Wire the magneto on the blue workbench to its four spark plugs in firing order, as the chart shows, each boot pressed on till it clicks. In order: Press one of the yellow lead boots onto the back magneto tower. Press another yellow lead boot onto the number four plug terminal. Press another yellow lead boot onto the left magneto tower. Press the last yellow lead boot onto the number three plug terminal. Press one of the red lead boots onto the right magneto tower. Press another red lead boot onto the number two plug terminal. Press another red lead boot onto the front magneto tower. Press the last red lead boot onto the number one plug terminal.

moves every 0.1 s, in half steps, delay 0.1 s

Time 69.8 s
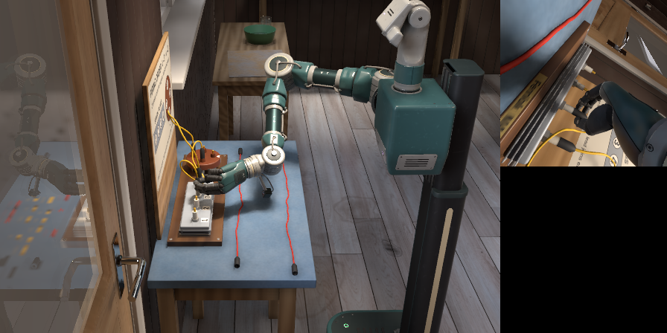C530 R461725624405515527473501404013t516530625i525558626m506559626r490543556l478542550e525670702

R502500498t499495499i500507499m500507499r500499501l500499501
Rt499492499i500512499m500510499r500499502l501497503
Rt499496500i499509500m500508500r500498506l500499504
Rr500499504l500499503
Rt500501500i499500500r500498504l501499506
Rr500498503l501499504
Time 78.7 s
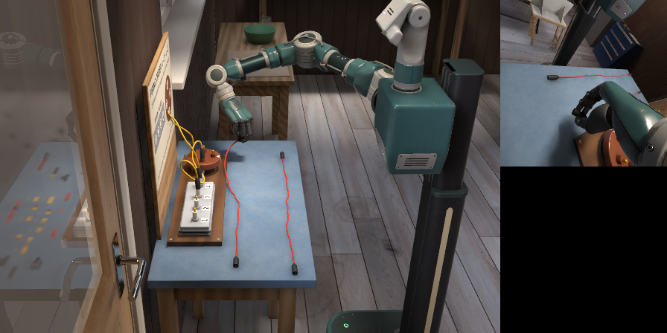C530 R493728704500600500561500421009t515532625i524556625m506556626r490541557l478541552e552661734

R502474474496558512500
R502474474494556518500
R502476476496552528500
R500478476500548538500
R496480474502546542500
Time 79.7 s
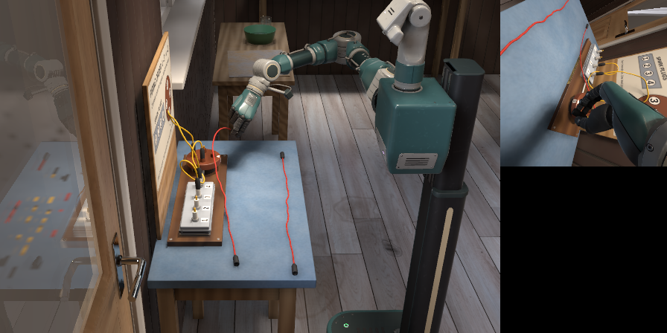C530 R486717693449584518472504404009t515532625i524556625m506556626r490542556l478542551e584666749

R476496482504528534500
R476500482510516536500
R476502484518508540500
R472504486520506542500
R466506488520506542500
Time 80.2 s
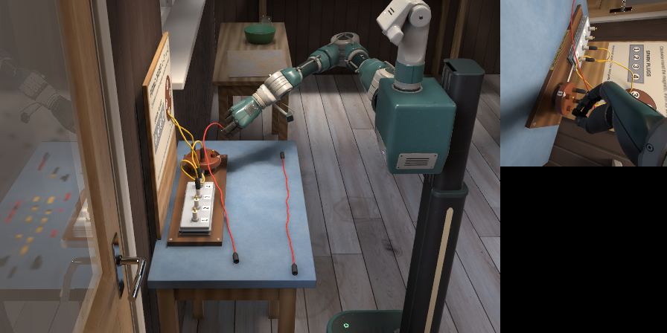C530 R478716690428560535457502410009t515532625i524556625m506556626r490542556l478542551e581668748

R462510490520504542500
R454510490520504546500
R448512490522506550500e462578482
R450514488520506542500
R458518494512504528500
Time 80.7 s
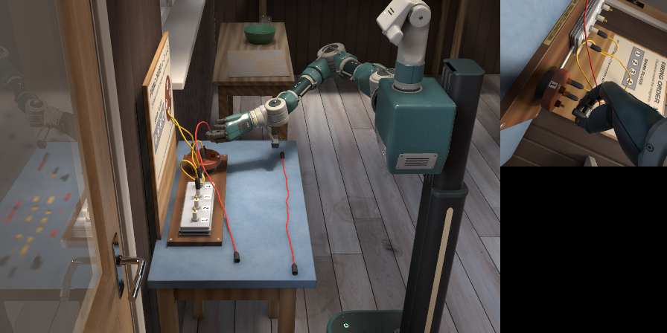C530 R465719688414522547452501412009t515532625i524556625m506556626r490542556l478542551e570680744

R474514494
R490508498502500504500
hold
hold
hold
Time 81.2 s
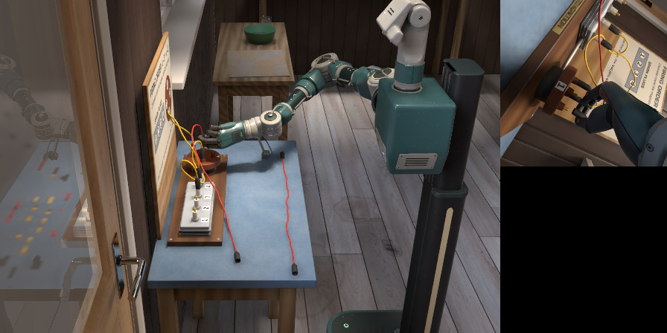C530 R461721688414517547452500412009t515532625i524556625m506556626r490542556l478542551e568684743

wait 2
R502506500506500498500
R502514500510500498500
R502518500
R502516498
R502510498
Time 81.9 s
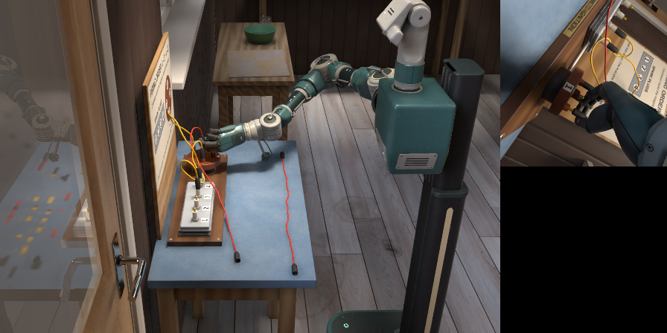C530 R461724688414515548452505412009t515532625i524556625m506557626r490542556l478542551e567685742

hold
hold
hold
hold
hold
R504506500t503526491i498489496m499487494r500501500
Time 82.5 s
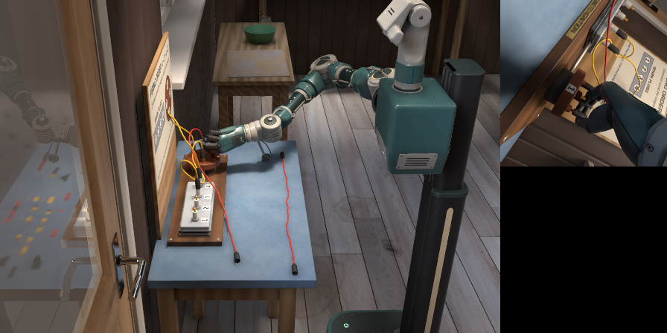C530 R461725688414515548452505412009t515532625i524556625m506557626r490542556l478542551e567685742

R504510502t504531487i497486494m499484492
R504514502t505532487
R504518504t505531487
R506518504
R506518502
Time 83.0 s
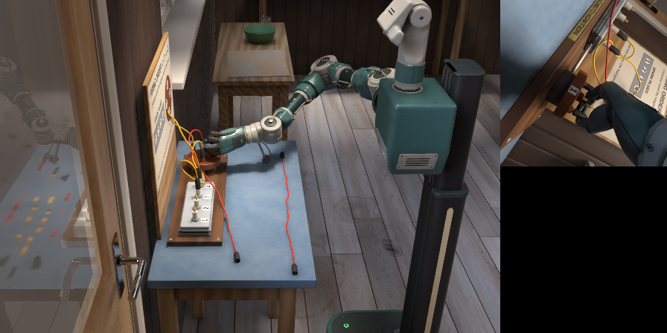C530 R462726688413514548452504412008t513533625i523555625m510556626r490543556l478542551e567686742

R504518504t507531487m495483491
R502514504
R500514504
hold
R500516504t508531487
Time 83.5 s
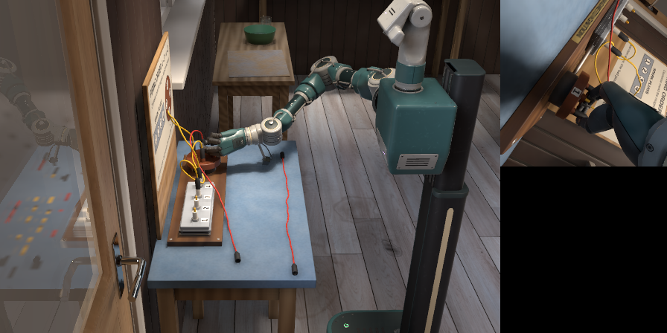C530 R462727688413514548452504412008t513533625i523555625m509556626r490543556l478542551e567687742

R502514502
R502508502
R500502500t509531487
R500496500
R500494500
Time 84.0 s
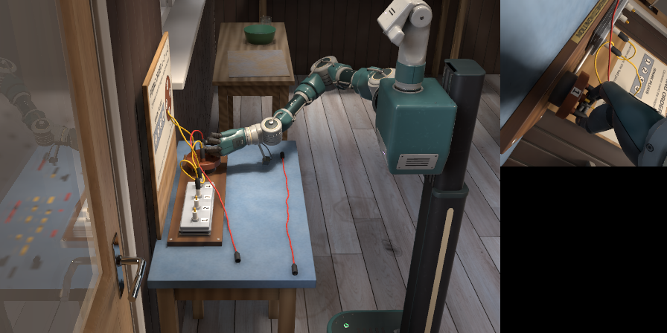C530 R462727688414515548452504412008t515533625i523555625m509556626r490543556l478542551e567686742

hold
Rm496482490
hold
Rt507532486m497483491
R500496498500500500500m501487493
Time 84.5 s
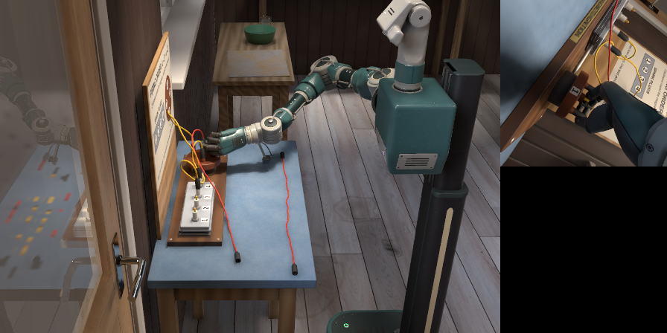C530 R462727688414515548452505412008t516532625i523556625m503554625r490543556l478542551e567686742

hold
Rt504532486m498486492
Rt503525491i498490496m501489495
Rt502509498i500496499m502496498
Rt501500500i500501500m501500500
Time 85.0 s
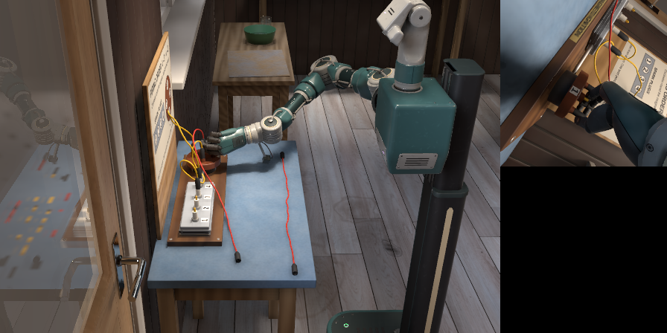C530 R462727688414516548452505412008t517532625i523556625m505555625r490543556l478542551e567686742

Rt501499500i500501500m500501500
Rt501499500i500502500m499502500
Rt501499500i500502500m500503500
Rt500496499i500506500m500507500r500499501l500499501
Rt499493499i500510500m501514500r500498504l500500503
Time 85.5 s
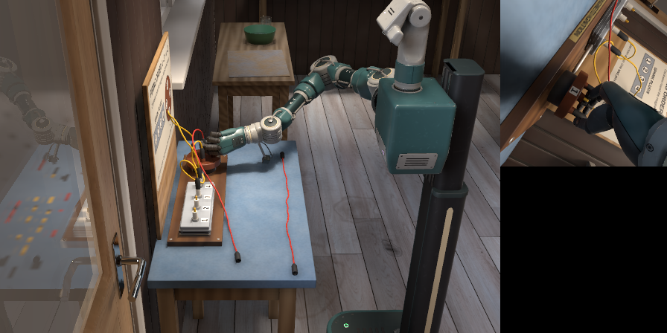C530 R462727688414516548452505412014t517529626i523559625m505557625r490543556l478542551e567686742

Rt498495499m501515500r500499503l500499503
Rt498499499m501514499r500499507l501497504
Rm502512500l501498505
Rl500500503
Rm502510501r500500502l500501503
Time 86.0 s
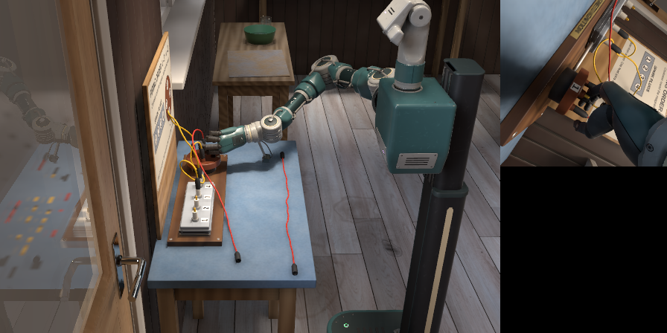C530 R462726690414515548452504413028t515525624i523568625m506567624r490540564l479539557e568686742

Rr500500502
Rm502509501
R512504484m502509502
R524506480l501499500
R542504478
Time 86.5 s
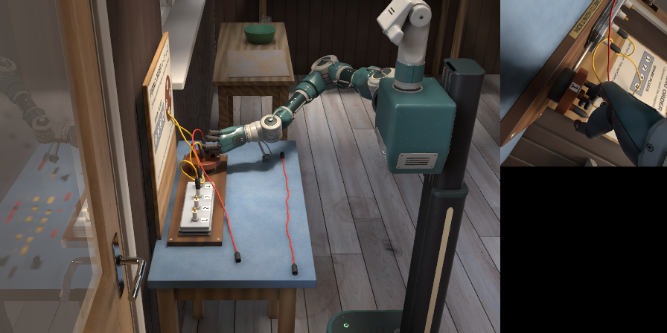C530 R463726689413516548452504412030t515525624i523568625m507571625r490541566l478540559e568686742

R554494478500502496500
R564478470486506484500m499500501
R568466456474512470500m498494500
R565464424468520460500m499492499e460478488
R559470396466528456500m499494499e410490459
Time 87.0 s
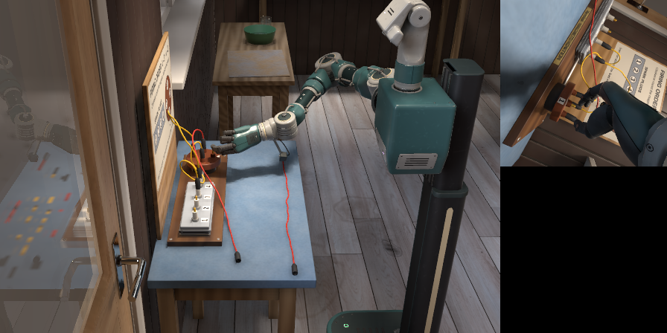C530 R478722680420535549447500415031t515525624i523568626m507573626r490540566l479539559e568682743

R553478382466532454500
R549486378468532454500
R539492378468530464500
R529500376466530476500e400524396
R517512374466528484500e416532390
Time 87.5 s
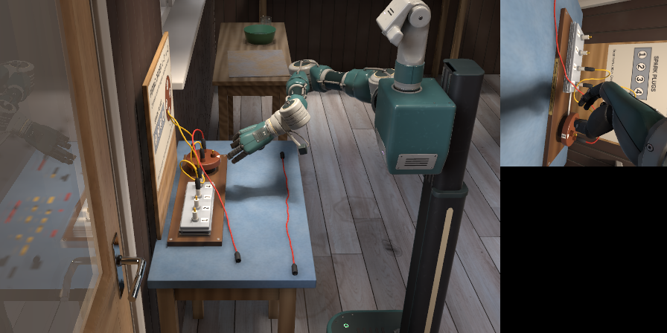C530 R491720649454574549426499433029t515525624i523568625m506568625r490540566l479539559e538686720

R509518372466526486500e432540386
R505520372466526486500e448548386
R505520374466528488500e460546386
R505520374466528488500e472544390
R505520374464526488500e484542392
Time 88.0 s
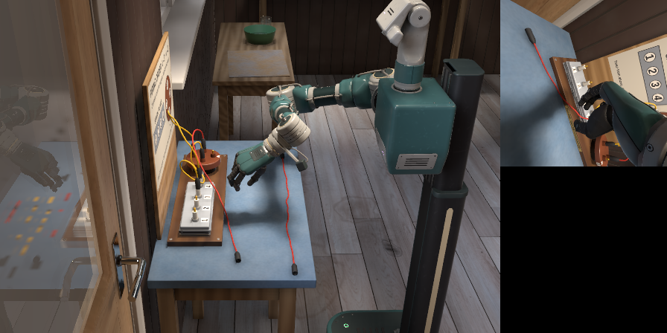C530 R493726614476592531411492456029t515525624i523568625m506568625r490540566l479539559e524697689

R507522376464524486500e494540396
R507522376466526486500
R507524376466526488500
R504524380466524488500e514530406
R502524404472520490500e506506434
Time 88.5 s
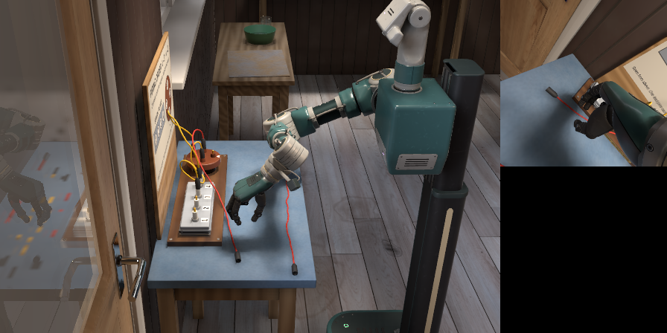C530 R495733580493600504402494482029t515525624i523568625m506568625r490540566l479539559e525707661

R498522436480514494500e496484462
R492524472488508498500e490476492
R488524498e488474510
R492516506
hold
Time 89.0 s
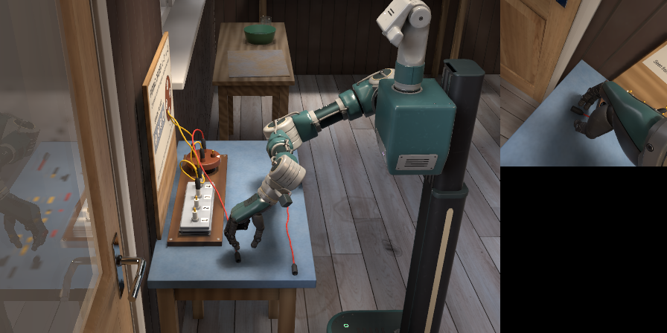C530 R493739568497600492400497492029t515525624i523568625m506568625r490540566l479539559e523702657

hold
hold
R492512498502496500500e496490504
R484526498502494500500e492480506
R480530498500492500500e494488506
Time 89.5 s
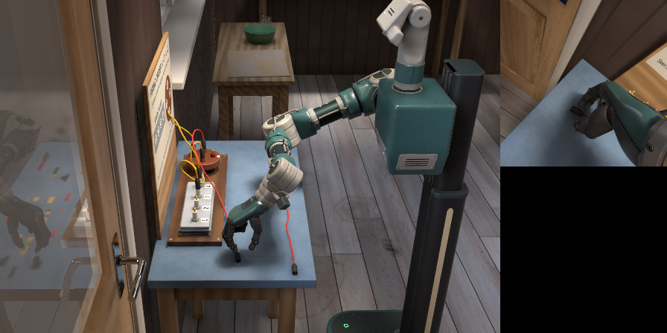C530 R491742568498600492401497489029t515525624i523568625m506568625r490540566l479539559e523701658

R484526498500494500500
R492522498500496500500
R498518498
hold
R502504500
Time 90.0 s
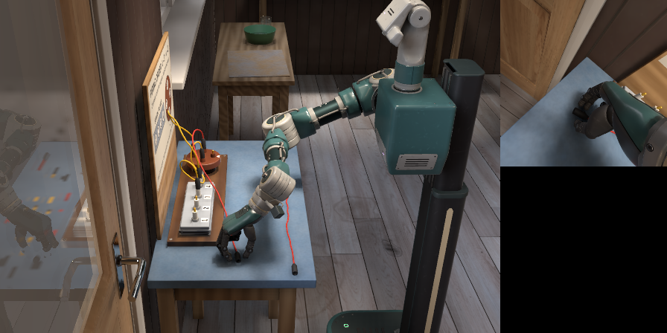C530 R488747568498600492401497486028t515525624i523568625m506568625r490540566l479539559e523702658

Rt500502500i500498500m500498500
Rt501507499i500496499m500496499r500500497l500501498
Rt501512497i500494498m500494498l500500497
Rt501510498i500496499m500497499r500500497l501500497
Rt499495501i500504501m500504501r500500502l500500502
Rm500506502r500500502l500500502
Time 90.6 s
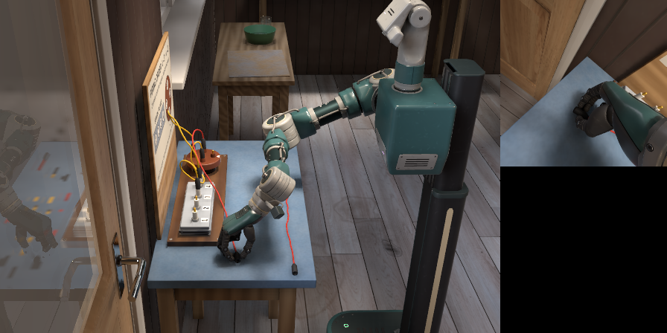C530 R488748568498600492401497486014t516534622i523563624m506563623r490540563l479539557e523702658

Rt499490502m501507502
Rt500497501i500498500m500500501r500500501l500500501
R500504500t500502501i500495500m500497501
R498504498m500496501
Rt500504500i500495500m500495500
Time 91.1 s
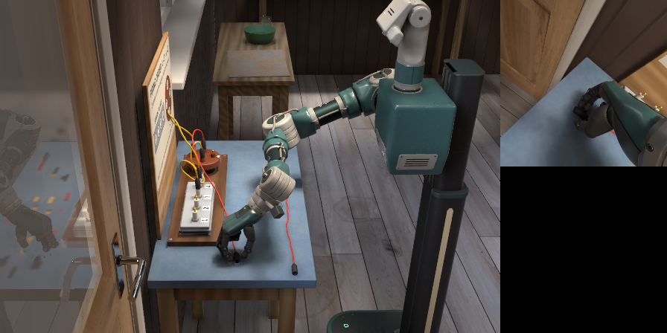C530 R488747568498600492401497486022t515528624i523564625m506566625r490540566l479539559e523701658

Rt500505500i500495500m500494500
Rt500506500i500495500m500494500
Ri500495500m500495500
Rt500507500i500495500m500494500
R500506500t500508499i500494500m500494500
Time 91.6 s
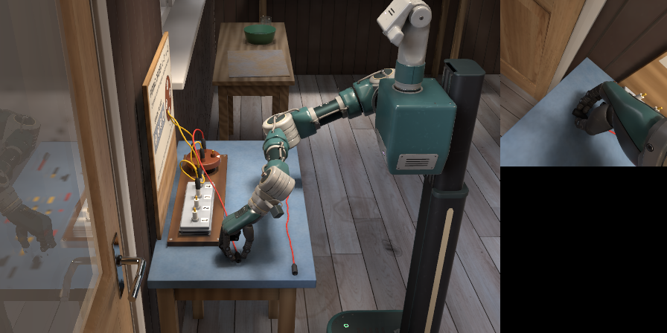C530 R488747568498600492401497486013t515530625i523557626m506558626r490540566l479539559e523701658

Rt501507498i500498499m500499499
Rt501512496i499497498m500497497r500500498l500500499
Rt502518494i499495497m499495496r500500497l501500497
Rt502518494i499493497
R500502500m499493497r500500497l501501497
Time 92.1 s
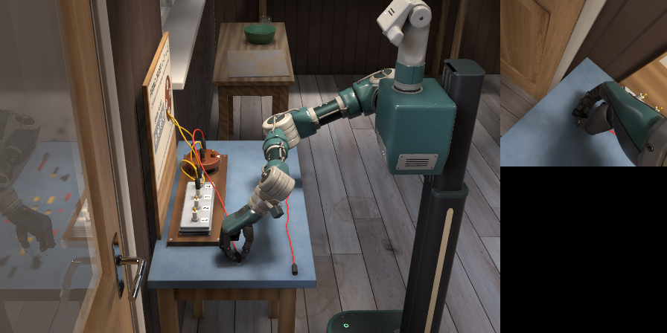C530 R488747568498600492401497486010t515532625i524556625m506557625r490540564l479539558e523702658

R500486500m500493497r500500497
R500464502502500502500r500500497l500500498e490474498
R502442502512500502500t502516495r500500497l500500498e480436486
R500432502524498502500e480420468
R498424500540498502500r500501497l500501498e488414444
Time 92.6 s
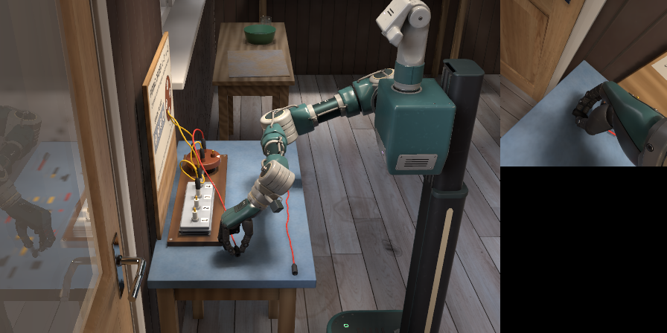C530 R487738568497600498401497486010t515532624i524556625m506557625r490540560l479540554e520691655

R496422504552498504500
R498432508556492508500
R498450512556486512500i498492497r499501499l500501499
R498464520552480518500
R500472528548474520500e500468488
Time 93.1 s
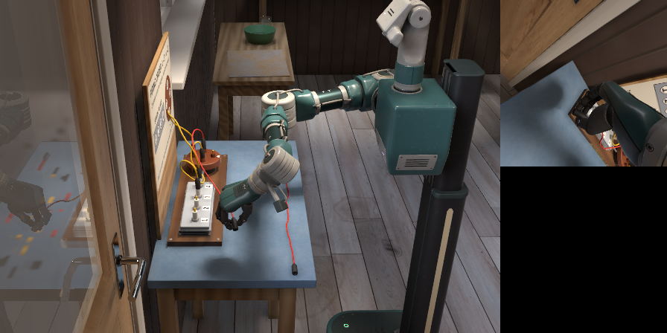C530 R486721572489590543403498477010t515532624i524556625m506557625r490541557l478541552e520673640

R500482538546472522500r500501499l500501499e498480504
R498490542546470522500
R496496542546470520500
R492500542546472520500
R486504542546472522500
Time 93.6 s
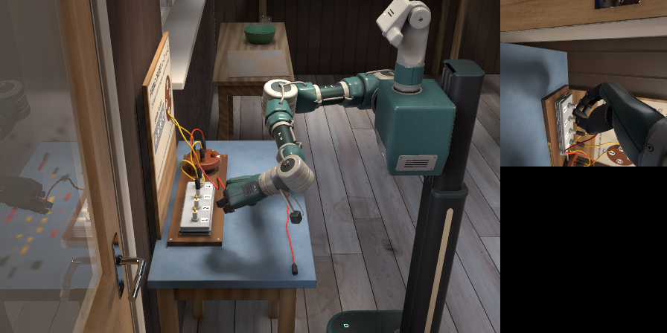C530 R483717583458560568413496451010t515532624i524556625m506557625r490542556l478542551e520666643

R482506544544470522500
R476506546532462520500
R470504548518452516500
R460504554512446516500
R454506556510444516500
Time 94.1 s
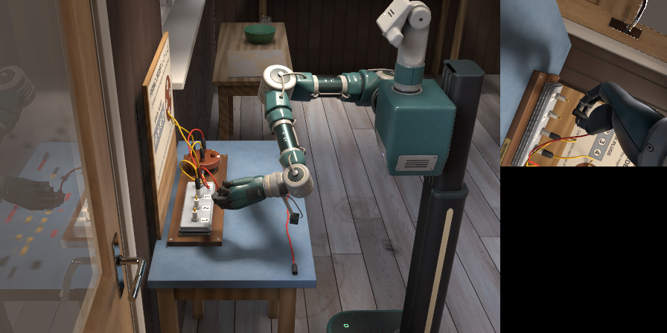C530 R475716595425529560437500422010t515532624i524556625m506557625r490542556l478542551e518658658

R450508556508444514500
R448510554508448514500
R458514542506468508500e513616654
R470516526502488502500e519668636
R478516524e518600568
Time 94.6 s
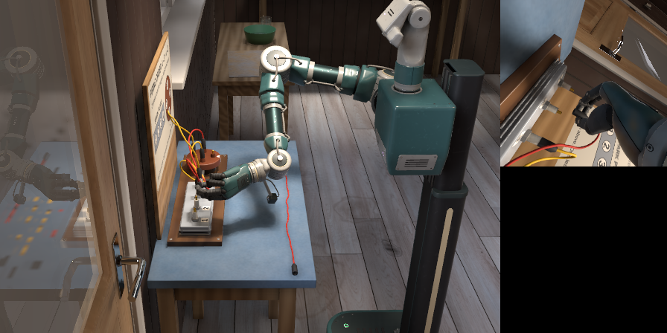C530 R463719606405517527473502404010t515532624i524556625m506557625r490542556l478542551e520673691

R494506504
R502502494
hold
hold
hold
